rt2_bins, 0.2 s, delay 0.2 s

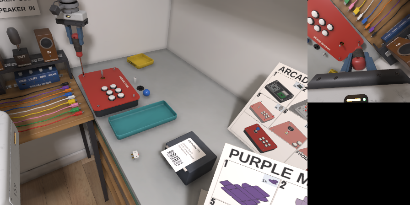R 425 494 221, 0 1 -100, -81 59 0, 31. Base. Camera 316 -346 554, 40 66 -63, 88 -48 6

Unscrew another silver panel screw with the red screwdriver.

0 128 128 128 128 127 219 205 128 128 128
